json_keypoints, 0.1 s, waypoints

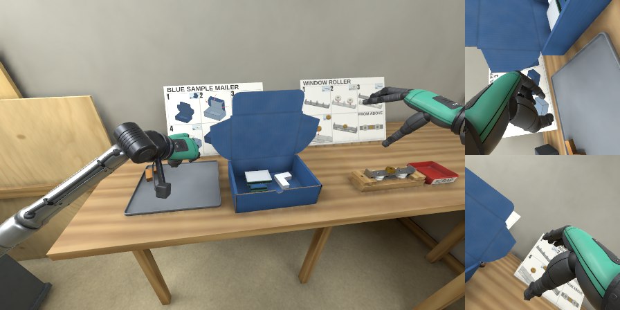R 623 -323 243, 64 31 -70, 63 31 72, 96, tips 15 -12 123, 21 106 124, 4 106 125, -13 107 122, -28 104 102. L 600 202 108, 55 38 -75, -59 81 -2, 19, tips 15 -23 125, 15 -71 126, 7 -43 74, -10 -41 65, -22 -39 59. Base. Head 5 24. Camera 160 8 423, 84 8 -54, 9 -100 -1
{"right": {"points": [546.3, -361.1, 326.5, 587.1, -341.3, 201.1, 659.7, -305.3, 284.0], "thumb": [15.0, -12.0, 123.1], "index": [21.1, 105.6, 124.2], "middle": [3.9, 106.3, 125.3], "ring": [-12.5, 106.7, 121.6], "little": [-28.1, 104.4, 102.2]}, "left": {"points": [534.6, 156.1, 197.2, 588.7, 217.5, 107.3, 611.5, 186.0, 107.9], "thumb": [14.9, -23.1, 124.6], "index": [15.3, -70.7, 126.0], "middle": [6.5, -43.2, 74.1], "ring": [-9.9, -40.7, 65.4], "little": [-21.5, -38.9, 59.5]}, "base": [0.0, 0.0, 0.000], "head": [0.088, 0.419]}

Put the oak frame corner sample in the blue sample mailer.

{"right": {"points": [546.0, -360.9, 326.2, 586.7, -341.2, 200.8, 659.4, -305.2, 283.7]}, "left": {"points": [549.6, 246.3, 186.3, 599.1, 312.1, 96.9, 624.0, 282.5, 97.2], "thumb": [14.8, -23.2, 124.6], "index": [15.1, -71.3, 126.0], "middle": [6.7, -43.4, 73.4], "ring": [-10.1, -40.7, 64.7], "little": [-20.9, -39.0, 59.1]}, "base": [-0.5, -0.5, -0.001], "head": [0.085, 0.420]}
